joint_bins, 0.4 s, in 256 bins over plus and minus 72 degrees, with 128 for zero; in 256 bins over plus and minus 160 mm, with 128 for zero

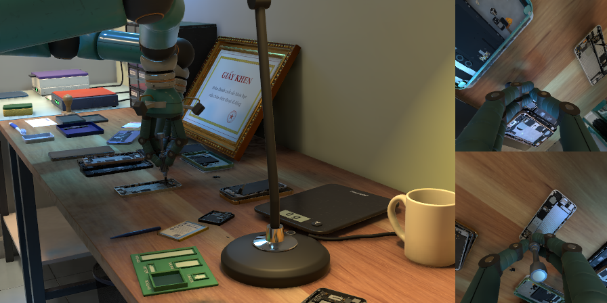R joints 122 52 -98 101 99 -70 -55, 501 -86 66, 1 0 -100, -61 79 -1, 3, tips 0 -10 145, 12 10 146, -12 12 145. L joints 104 39 -73 67 -78 90 -89, 549 66 34, -28 -12 -95, -70 -65 29, 0, tips 0 6 145, 12 -4 146, -12 -3 146. Torso joints 381. Base. Camera 71 -1256 391, 43 87 -25, 90 -45 -2

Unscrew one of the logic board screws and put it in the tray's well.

125 128 131 127 127 126 56 0 128 128 128 128 128 128 128 128 128 128 128 128 128 128 128 128 0 128 128 128 128 128 128 128 128 128 128 128 128 128
